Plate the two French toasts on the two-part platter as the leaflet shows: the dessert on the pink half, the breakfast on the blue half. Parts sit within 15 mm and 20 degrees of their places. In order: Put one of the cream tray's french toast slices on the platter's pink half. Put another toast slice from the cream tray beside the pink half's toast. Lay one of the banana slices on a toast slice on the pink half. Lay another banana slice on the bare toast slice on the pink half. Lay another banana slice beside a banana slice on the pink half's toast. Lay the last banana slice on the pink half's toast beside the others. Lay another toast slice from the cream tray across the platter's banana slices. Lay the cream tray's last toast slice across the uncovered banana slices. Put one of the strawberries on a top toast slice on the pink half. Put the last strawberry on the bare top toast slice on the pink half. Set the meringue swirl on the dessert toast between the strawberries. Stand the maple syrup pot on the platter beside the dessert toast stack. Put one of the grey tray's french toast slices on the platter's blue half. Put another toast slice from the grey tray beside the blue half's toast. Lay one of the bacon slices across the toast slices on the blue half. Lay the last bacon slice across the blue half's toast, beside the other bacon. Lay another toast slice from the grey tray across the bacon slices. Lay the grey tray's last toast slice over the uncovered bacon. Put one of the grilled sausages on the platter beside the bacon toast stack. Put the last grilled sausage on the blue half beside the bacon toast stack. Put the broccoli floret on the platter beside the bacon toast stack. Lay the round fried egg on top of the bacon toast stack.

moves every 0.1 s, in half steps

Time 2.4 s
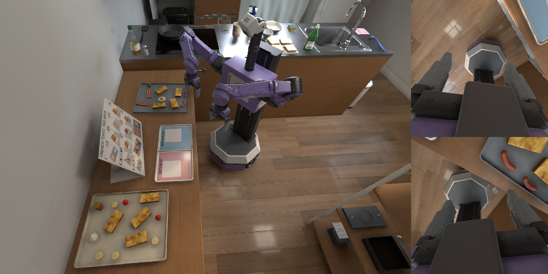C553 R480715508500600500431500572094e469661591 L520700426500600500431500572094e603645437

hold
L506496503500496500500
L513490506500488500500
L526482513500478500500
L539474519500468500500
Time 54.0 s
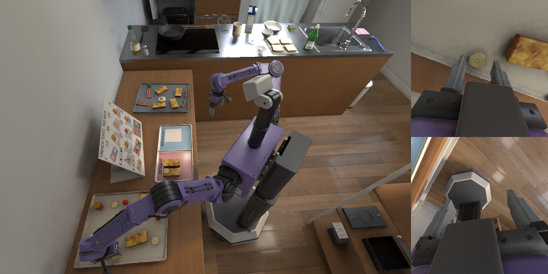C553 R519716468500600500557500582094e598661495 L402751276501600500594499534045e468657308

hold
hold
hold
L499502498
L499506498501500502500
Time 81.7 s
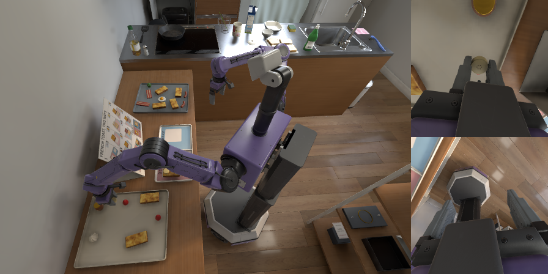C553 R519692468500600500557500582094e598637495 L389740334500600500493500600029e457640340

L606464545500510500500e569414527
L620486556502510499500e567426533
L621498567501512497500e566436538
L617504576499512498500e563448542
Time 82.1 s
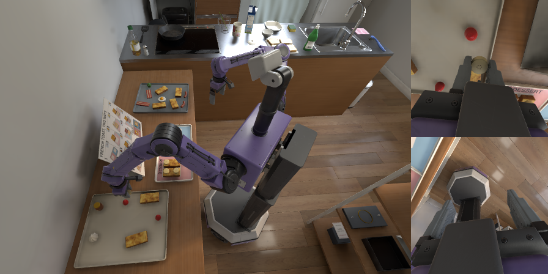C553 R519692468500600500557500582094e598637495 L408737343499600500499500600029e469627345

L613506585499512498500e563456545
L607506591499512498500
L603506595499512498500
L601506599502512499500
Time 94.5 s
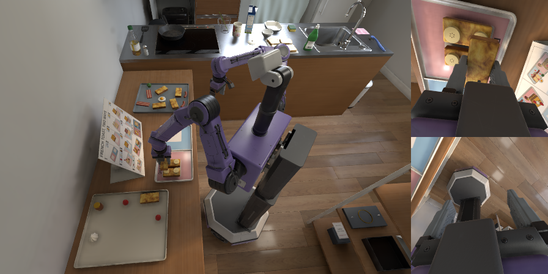C553 R519692468500600500557500582094e598637495 L446737386500600499400500494042e499619372

L501498502
hold
hold
L500516500e483502494
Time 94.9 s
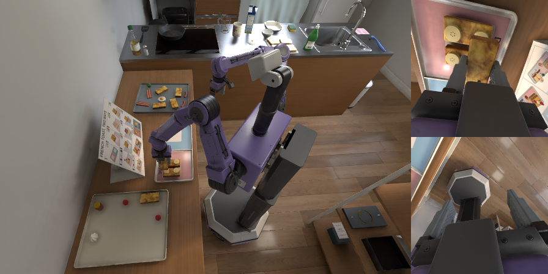C553 R519692468500600500557500582094e598637495 L446737386500600500400500494042e499619372

L499532498501500502500e466506489
L499544498
L500544500
L500538500
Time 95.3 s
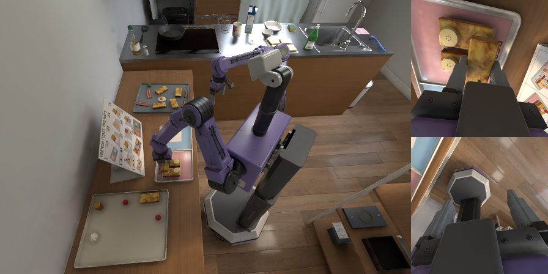C553 R519692468500600500557500582094e598637495 L446744386500600500400500494042e494620371

L502530499
L500520500
L500512500
L500506500
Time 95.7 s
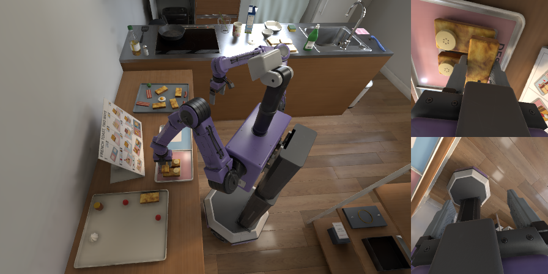C553 R519692468500600500557500582094e598637495 L446747386500600500400500494042e491622372

hold
hold
hold
L500500500500500500514
hold
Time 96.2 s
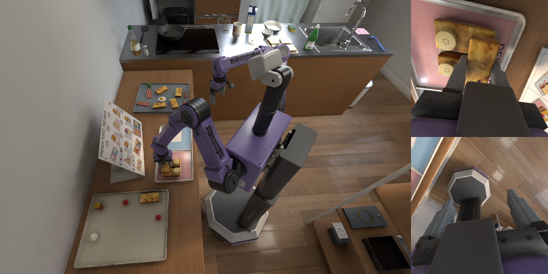C553 R519692468500600500557500582094e598637495 L446747386500600500400500494050e491622372

hold
hold
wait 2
L500484500
L499468498501500497500
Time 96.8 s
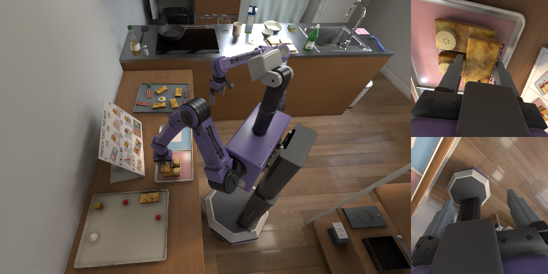C553 R519692468500600500557500582094e598637495 L446746386500600500400500494056e491622372

L499446494501504497500
L498438488501510497500
L492446474500522500500
L486462464500534500505
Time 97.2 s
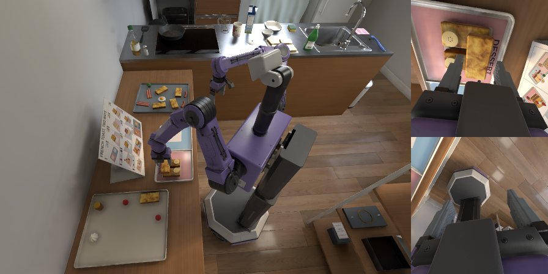C553 R519692468500600500557500582094e598637495 L445737384500600500400500501058e495618368

L484480456500542500500
L482490453500546500500
L482498453500546500500
L482502453500546500500
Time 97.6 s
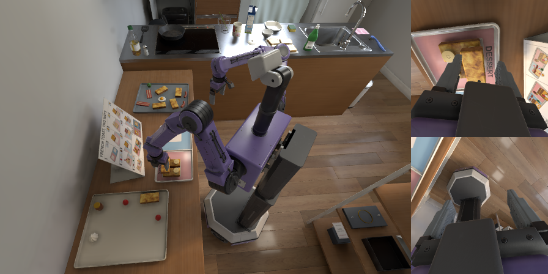C553 R519692468500600500557500582094e598637495 L442735376500600501403500526061e493615361

L482504453498546501500
L481506451498546501500
L481506451498546501500
L483508450500546500500
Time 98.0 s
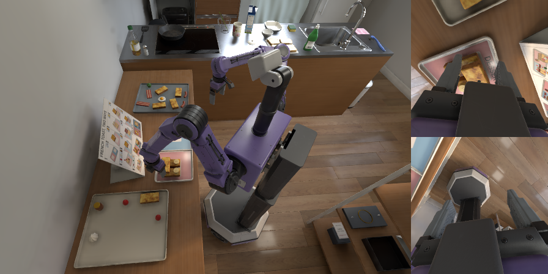C553 R519692468500600500557500582094e598637495 L439736368500600500414500550061e488615354

L482508453500546500500
L482508453500546500500
L482508453500546500500
L481510451498546501500
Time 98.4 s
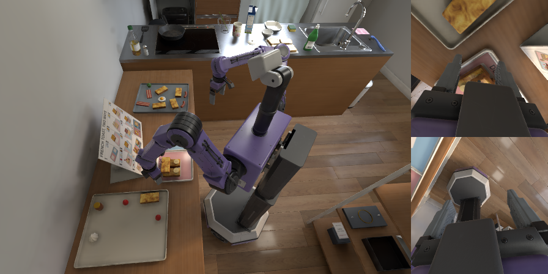C553 R519692468500600500557500582094e598637495 L436738360500600500430500571061e484615347

L481514451498546501500
L481518451498546501500
L484522452500546500500
L484522452500546500500
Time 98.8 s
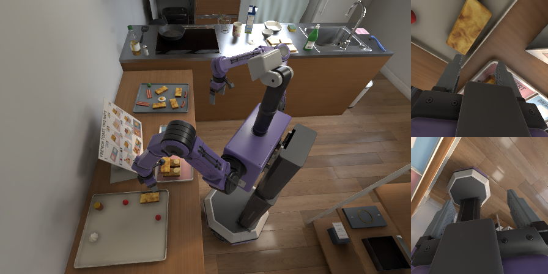C553 R519692468500600500557500582094e598637495 L433741353500600500451500587061e480617340

L484524452500546500500
L482526453500546500500
L483532454500542500500
L484538461498538501500
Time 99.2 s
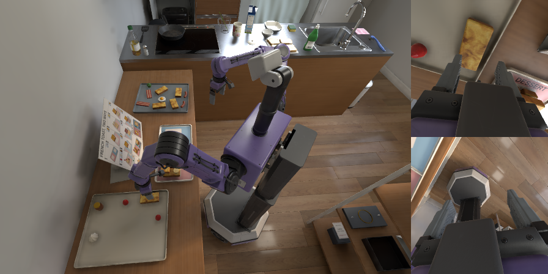C553 R519692468500600500557500582094e598637495 L430745345500600500474500597061e475620332

L488536468498530501500
L492528477498522501500
L495516487500514500500
hold
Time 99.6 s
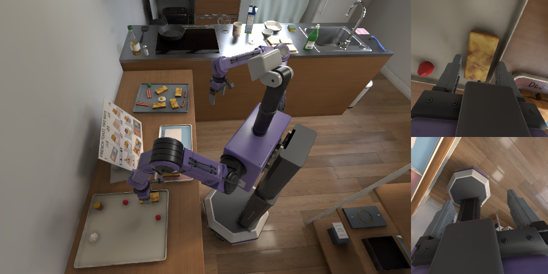C553 R519692468500600500557500582094e598637495 L429750341500600500486500599061e471623329

hold
hold
hold
L500504500500500500497
L502508499
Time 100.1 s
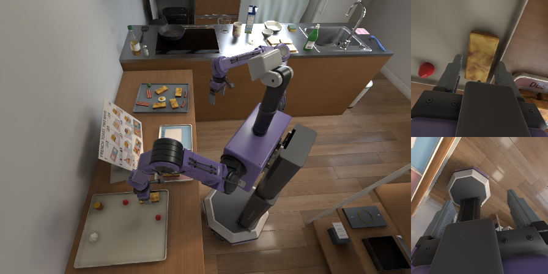C553 R519692468500600500557500582094e598637495 L429750341500600500487500599058e471623328

L502512499500500500497
L500514500
L500514500
L500514500
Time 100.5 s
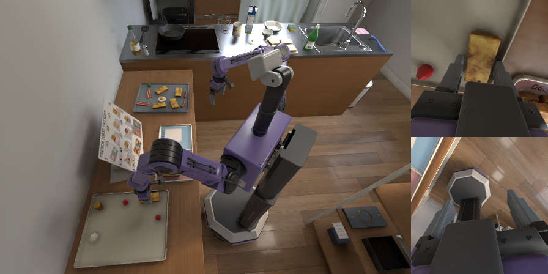C553 R519692468500600500557500582094e598637495 L429752341500600500487501599055e470625329

L500512500
hold
hold
hold
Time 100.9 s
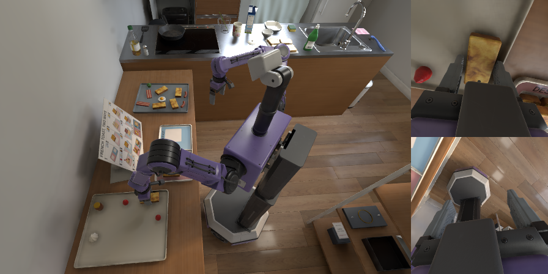C553 R519692468500600500557500582094e598637495 L429753341500600500487500599055e469626329

L500500500501500502497
L500500500501500502496
hold
L500500500500500500497
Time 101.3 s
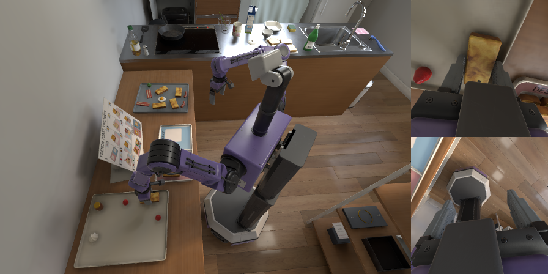C553 R519692468500600500557500582094e598637495 L429754341500600500487500599051e469625329

hold
L500500500500500500497
hold
hold
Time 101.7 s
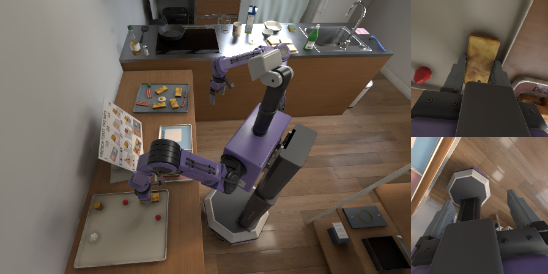C553 R519692468500600500557500582094e598637495 L429753341500600500487500599046e469625329

L500500500
L500500500500500500497
L500500500500500500496
L500500500500500500508
hold
L500500500500500500508
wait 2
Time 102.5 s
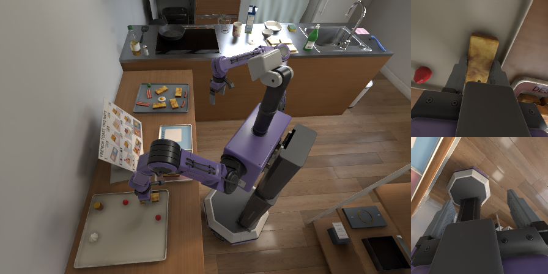C553 R519692468500600500557500582094e598637495 L429753341500600500487500599043e469625329

L500484500e510492490
L501464502
L503440505500506500500
L506426515500514500500
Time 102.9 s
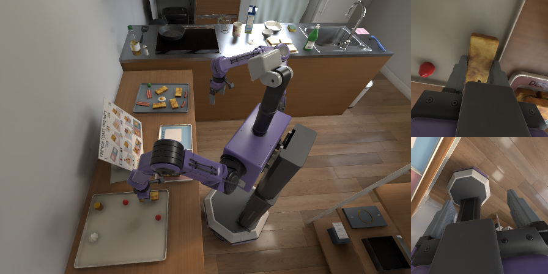C553 R519692468500600500557500582094e598637495 L429747342499600500489500599043e472623327

L511430531499526498500
L516442544499536498500
L518456552499544498500
L518466556500548500500
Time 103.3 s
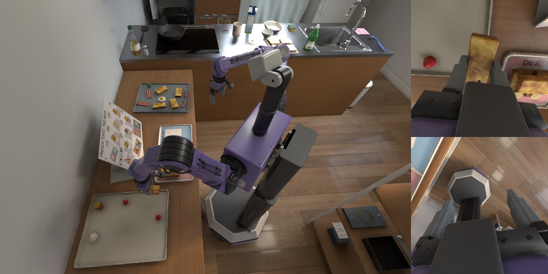C553 R519692468500600500557500582094e598637495 L431738348500600500509500600043e479618327

L519472558500550500500
L522478559500552500500
L524484558500552500500
L526490557502550499500e500500496
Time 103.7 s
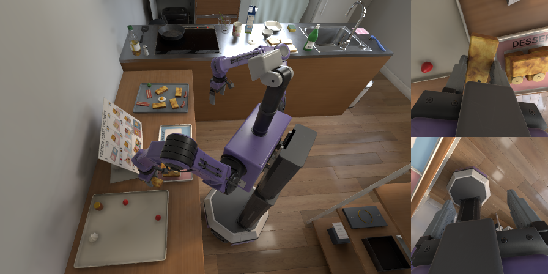C553 R519692468500600500557500582094e598637495 L435734358499600499537501593043e481616327

L528494553502550499500e495502496
L530496552500550500500e495504499
L532498551500550500500e495504503
L533500550500550500500
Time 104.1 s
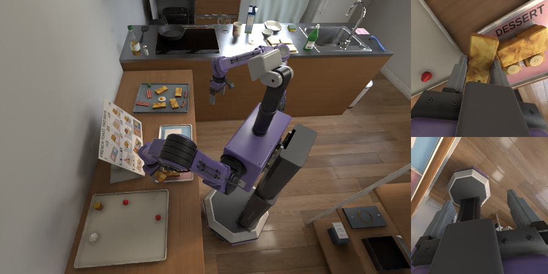C553 R519692468500600500557500582094e598637495 L440734366500600500561501579043e480616327

L537500548500550500500
L538500545500550500500
L539500544500550500500
L541500543502550499500
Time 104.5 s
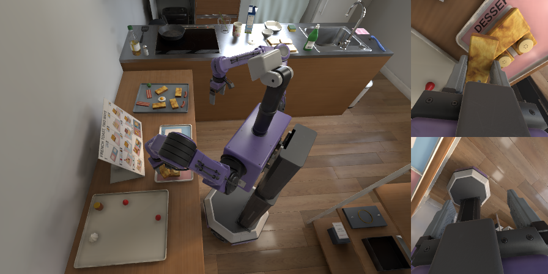C553 R519692468500600500557500582094e598637495 L446734374499600500581501558043e480617329

L543500542502550499500
L543500542500550500500
L544500541500550500500
L546500540500550500500
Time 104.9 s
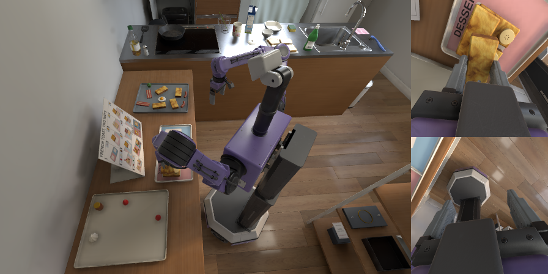C553 R519692468500600500557500582094e598637495 L453734381499600500594501533043e479617331

L546498536500546500500
L543500531500542500500
L535502524500534500500
L527504519501524497500
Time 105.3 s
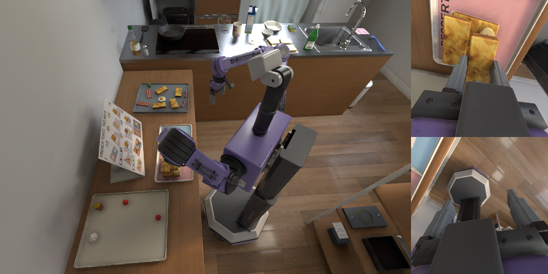C553 R519692468500600500557500582094e598637495 L459734386499600500599501511043e479617333

L516502512501514497500e490506499
Le493506495
hold
hold
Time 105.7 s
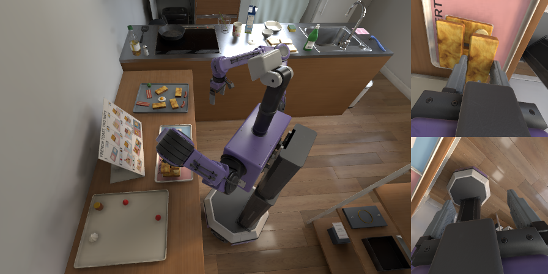C553 R519692468500600500557500582094e598637495 L461734387500600500600500507043e478618332

hold
L500516500501500502500
L500534500
L500544500
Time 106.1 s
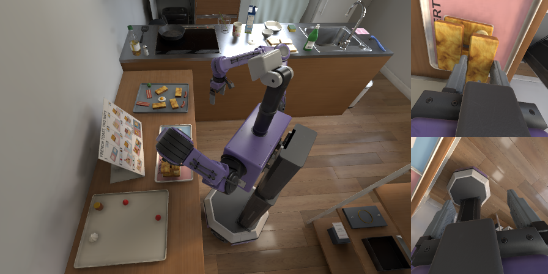C553 R519692468500600500557500582094e598637495 L461738387500600500600500507043e477618334

L500544500
L500536500
L500530500
L500520500
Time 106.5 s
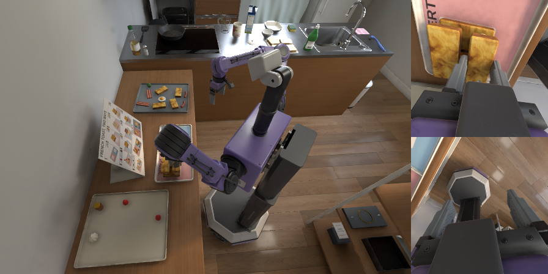C553 R519692468500600500557500582094e598637495 L461744387500600500600500507043e475620339

L500514500
hold
hold
hold
hold
